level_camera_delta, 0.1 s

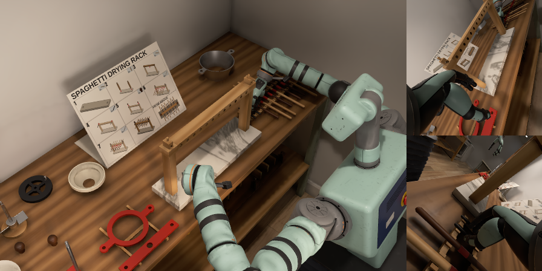R 211 1213 1338, -7 99 -7, -67 -10 -74, 15, tips 13 26 104, 18 54 105, 4 54 105. L -25 1044 785, 1 100 0, 33 0 -95, 56, tips 12 -5 104, 18 -74 105, 4 -74 106. Base. Camera 1250, 0 72 70, 100 -1 0

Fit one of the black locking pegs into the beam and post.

R500513501500500500501t500500500i500500500m500501500 L500500500t500500500i500500500m500499500 B500500500
